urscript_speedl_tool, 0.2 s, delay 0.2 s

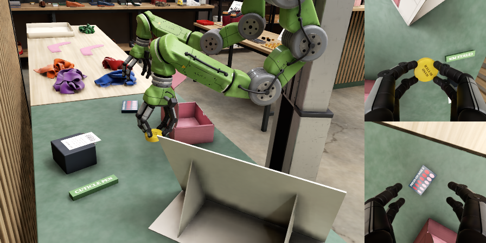R -200 476 1471, -21 98 3, 71 13 69, 94, tips 18 -55 147, 18 55 146, -18 55 146, -18 -55 147. L -67 468 901, -12 99 -6, -88 -14 -46, 31, tips 19 24 146, 18 -23 145, -18 -23 145, -18 26 146. Base. Camera 637, 2 43 90, 100 -4 0

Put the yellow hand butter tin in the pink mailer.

speedl(in_tool([0.000, -0.013, 0.031, -0.05, -0.08, 0.35]), a=5) # right
rq_move(65) # right
set_thumb([0.000, 0.000, 0.000]) # right
set_index([0.000, 0.000, 0.000]) # right
set_middle([0.000, 0.000, 0.000]) # right
set_ring([0.000, 0.000, 0.000]) # right
speedl(in_tool([-0.012, -0.190, -0.002, -0.01, -0.02, 0.15]), a=5) # left
rq_move(223) # left
set_thumb([0.000, 0.000, 0.000]) # left
set_index([0.000, 0.000, 0.000]) # left
set_middle([0.000, 0.000, 0.000]) # left
set_ring([0.000, 0.000, 0.000]) # left
set_base([0.000, 0.000, 0.00])
